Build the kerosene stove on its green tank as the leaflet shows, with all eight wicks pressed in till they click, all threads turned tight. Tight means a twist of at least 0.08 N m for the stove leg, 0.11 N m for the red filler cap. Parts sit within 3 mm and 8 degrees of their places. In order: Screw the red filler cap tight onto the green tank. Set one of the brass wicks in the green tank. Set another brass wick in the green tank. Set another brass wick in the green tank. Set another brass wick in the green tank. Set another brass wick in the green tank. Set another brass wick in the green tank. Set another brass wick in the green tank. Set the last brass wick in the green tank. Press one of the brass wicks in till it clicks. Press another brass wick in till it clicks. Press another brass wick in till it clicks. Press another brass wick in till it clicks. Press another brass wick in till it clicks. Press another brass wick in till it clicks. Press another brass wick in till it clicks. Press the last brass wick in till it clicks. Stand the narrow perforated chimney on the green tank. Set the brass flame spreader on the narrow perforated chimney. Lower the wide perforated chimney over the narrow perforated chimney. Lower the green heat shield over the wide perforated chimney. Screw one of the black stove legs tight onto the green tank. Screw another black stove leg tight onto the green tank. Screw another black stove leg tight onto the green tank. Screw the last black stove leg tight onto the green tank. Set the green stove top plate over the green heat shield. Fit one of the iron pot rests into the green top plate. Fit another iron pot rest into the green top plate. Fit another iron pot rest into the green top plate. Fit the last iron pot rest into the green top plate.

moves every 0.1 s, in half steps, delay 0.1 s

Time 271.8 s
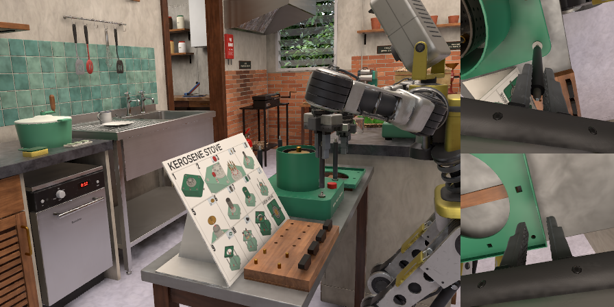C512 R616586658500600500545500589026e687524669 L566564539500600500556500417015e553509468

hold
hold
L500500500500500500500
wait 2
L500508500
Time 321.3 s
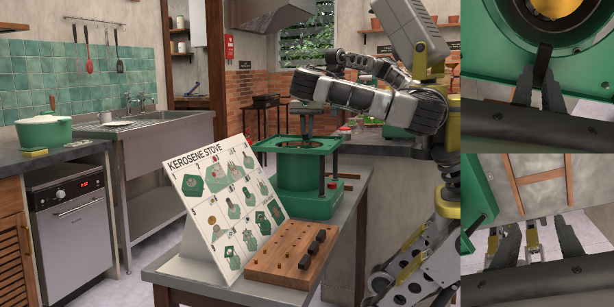C512 R598543629500600500543500590045e658501666 L565558595500600500410500544013e552509524

hold
L500500500
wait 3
L500500500500500500512
hold
hold
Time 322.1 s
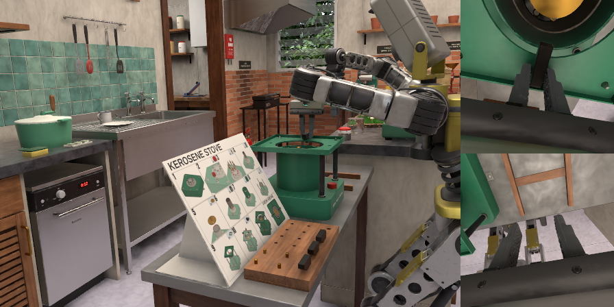C512 R598543629500600500543500590045e658501666 L565558594500600500410500544025e552509524

hold
hold
L500484500
L501462498
L497454478
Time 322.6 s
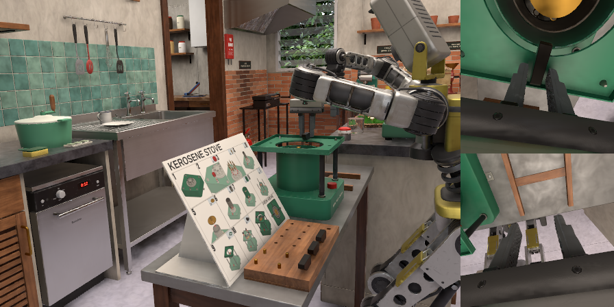C512 R598543629500600500543500590045e658501666 L565555594500600500410500544025e552508524

L494458451500500500507
L492472423
L491488401e480494406
L490498392
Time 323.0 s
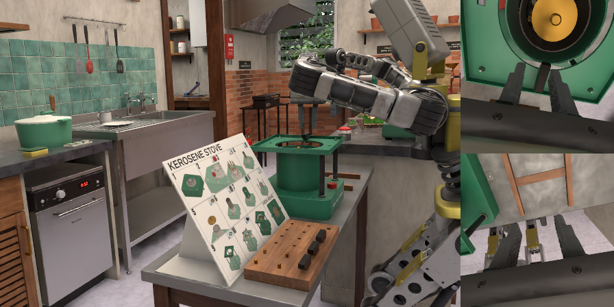C512 R598543629500600500543500590045e658501666 L564548582500600501410499543032e550505514

L488504390498500499500
L489510388
L489512388
L490512390e516520389
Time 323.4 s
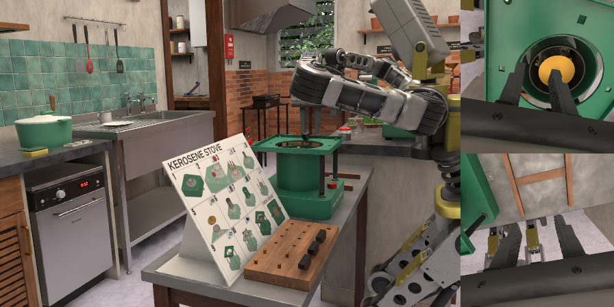C512 R598543629500600500543500590045e658501666 L561549557500600501410499543032e547507491

L490512390e527520389
L488512390e535528389
L488512390e545534393
L488514390e556534397
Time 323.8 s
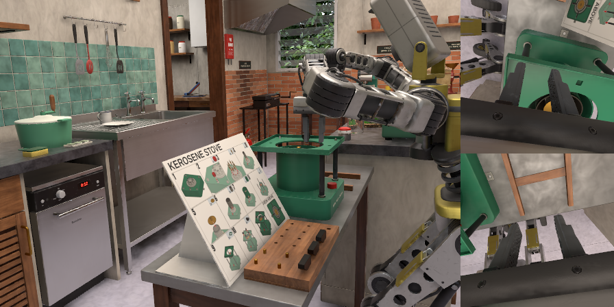C512 R598543629500600500543500590045e658501666 L559551533500600501410499543032e553513466

L490514392
L490518392
L489524394
L490536399
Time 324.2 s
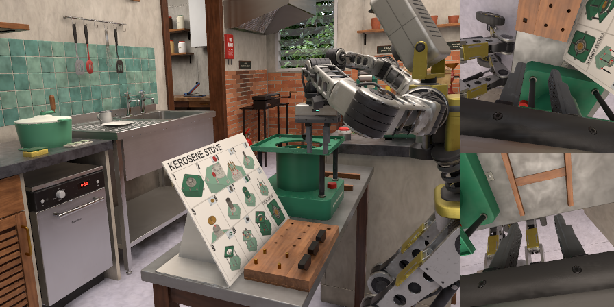C512 R598543629500600500543500590045e658501666 L556555509500600500410500544032e567521444

L490550403
L492566416
L493582432
L495596454e561518479
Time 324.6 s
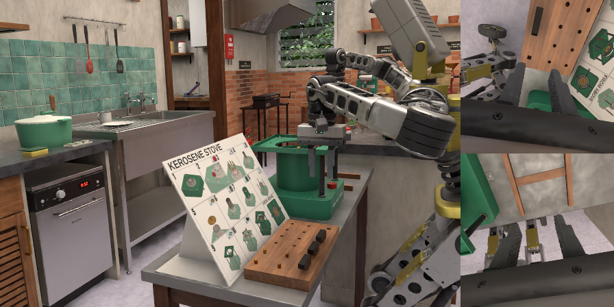C512 R598543629500600500543500590045e658501666 L554568489500600500410500543032e588529429

L497602471e541510487
L499604485e521502495
L500604494e502496501
L500588500e490498503
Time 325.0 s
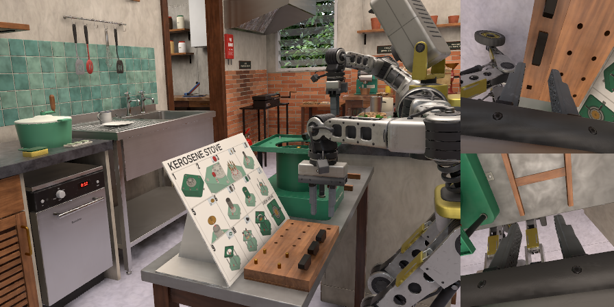C512 R598543629500600500543500590045e658501666 L554588483500600500410500544032e597531426

L499564502
L500536500
L500512500
hold
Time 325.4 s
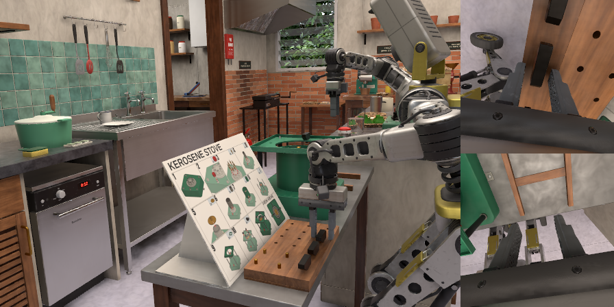C512 R598543629500600500543500590045e658501666 L554603483500600500410500544032e595530427

hold
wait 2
L500500500500500500468
hold
hold
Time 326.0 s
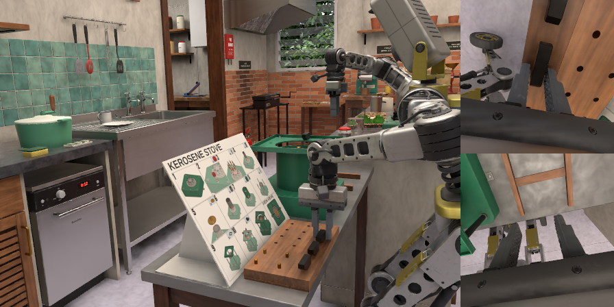C512 R598543629500600500543500590045e658501666 L554603483500600500410500543013e595530427

hold
L500494500
L500480500
L500458500500494500500
L499428502500482500500
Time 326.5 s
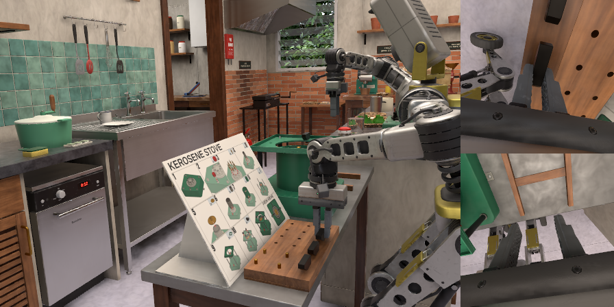C512 R598543629500600500543500590045e658501666 L554602483500600500410500543013e595530426

L496406505500472500500
L493398513500466500500
L487400523500464500500
L480406538501464498500
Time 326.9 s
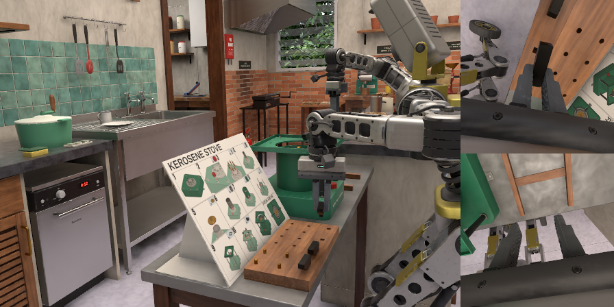C512 R598543629500600500543500590045e658501666 L553585484500600500404500529013e596530426

L472416554501466498500
L463434568498466499500
L458450581500464500500e408472561
L460462590500464500500e413468566
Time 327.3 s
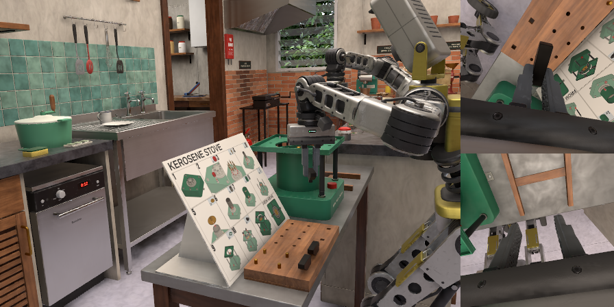C512 R598543629500600500543500590045e658501666 L548565493500600500400500502013e579527434

L463470593500466500500e420466575
L469474597500466500500e429468579
L473472599501464503500e439468582
L479470601501464503500e446470587
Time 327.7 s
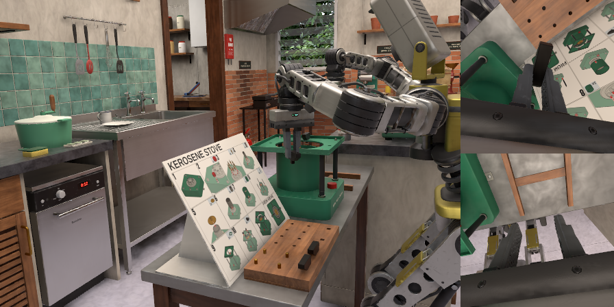C512 R598543629500600500543500590045e658501666 L539556516501600499404501472013e561520451

L483470600502464501500e456468588
L486472599500466500500
L488472600500466500500
L492472601502464501500
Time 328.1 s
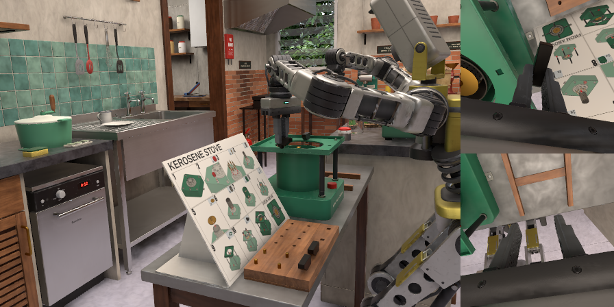C512 R598543629500600500543500590045e658501665 L535550538500600499415500447013e551513471

L493474602502464501500
L493476602501466503500
L493482604499466502500
L493494604500466500500e508482603
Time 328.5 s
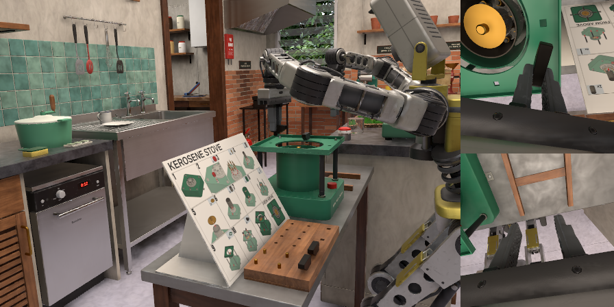C512 R598543629500600500543500590045e658501665 L533544561500600500432500426013e547507493

L492512593502468501500e511492589
L493534568501470503500e507510558
L495546538502478501500e500516536
L497536516500490500500e499514510
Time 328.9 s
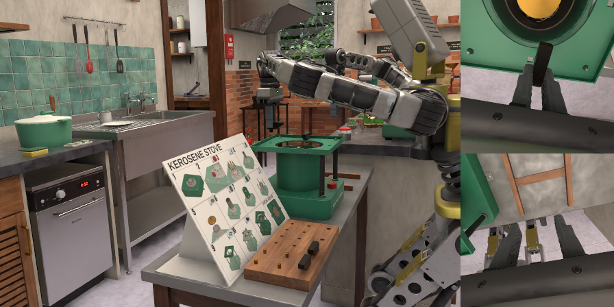C512 R598543629500600500543500590045e658501666 L532546581500600499453500412013e549506512

L501518504
L502508501
hold
L499500497
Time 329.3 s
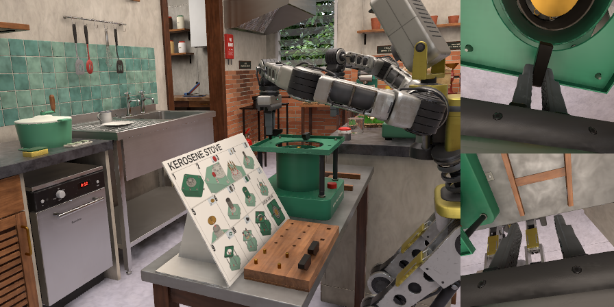C512 R598543629500600500543500590045e658501666 L532552583500600500457500410013e549508514

hold
hold
L500508500
L500516500
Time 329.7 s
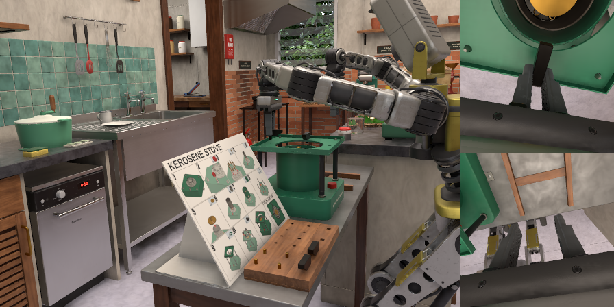C512 R598543629500600500543500590045e658501666 L532552583500600499457500410013e549508514

L500520500
L500518500
L500518500
L500516500
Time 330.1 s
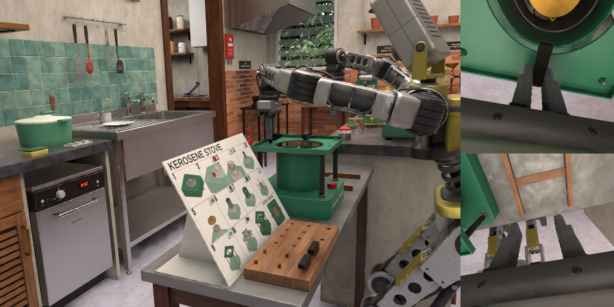C512 R598543629500600500543500590045e658501666 L532556583500600499457499410013e548510514

L501510498
hold
hold
hold
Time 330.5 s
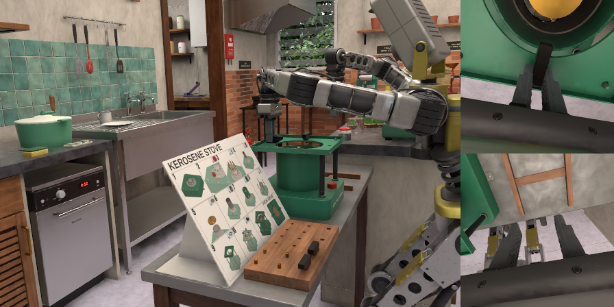C512 R598543629500600500543500590045e658501666 L532558583500600500457500410013e548511513

L500500500
hold
hold
hold
L500500500500500500512
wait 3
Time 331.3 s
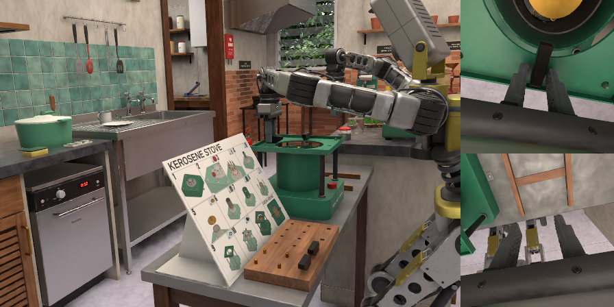C512 R598543629500600500543500590045e658501666 L532558583500600499457500410025e548511513

L500492500
L500472500
L501458490502496501500
L504458465500486500500
L508468437500476500507
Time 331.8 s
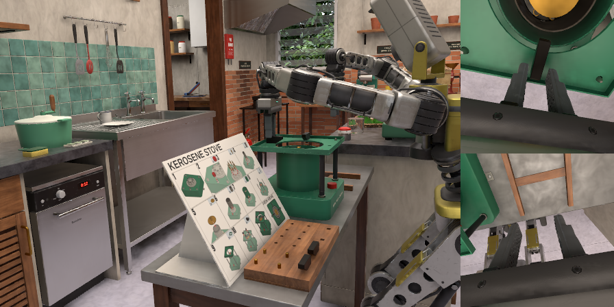C512 R598543629500600500543500590045e658501666 L532552582500600500458500409025e548509513

L510484412500470500500
L512498396500466500500e497498395
L513508392501466498500e506502389
L514514390499466497500
